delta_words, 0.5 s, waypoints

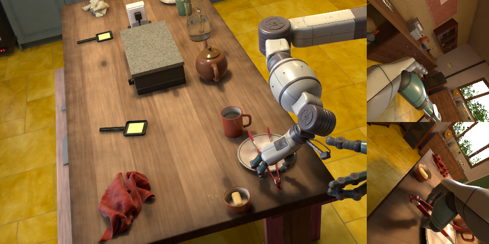R 127 1117 1109, -6 95 30, -99 -2 -13, 44, tips 22 27 153, 30 92 154, 6 92 154. L 241 840 835, -99 -1 17, 17 -13 98, 119, tips 21 13 152, 30 -130 154, 6 -130 154. Camera 1153, -9 62 78, 99 15 0

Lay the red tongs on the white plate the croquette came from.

R right 0 open 4t500496501i501501500m500501501 L right 0
